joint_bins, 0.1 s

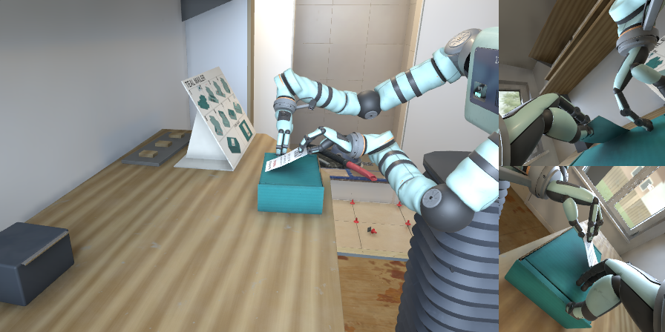R joints 53 25 -22 76 102 -102 -23, 549 -94 81, 7 2 -100, 6 100 2, 30, tips 12 18 104, 18 60 105, 4 60 105. L joints 39 8 -63 97 -25 -114 130, 495 -2 120, 86 11 -50, -45 -32 -83, 0, tips 14 -33 105, 22 -39 105, 4 -45 105. Torso joints 275. Base. Camera 503 919 416, 13 -93 -35, -99 -14 0

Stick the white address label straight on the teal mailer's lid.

128 128 128 128 128 128 128 99 128 128 128 128 128 128 128 128 128 127 128 127 128 127 128 128 0 128 128 128 128 128 128 128 128 128 128 128 128 128
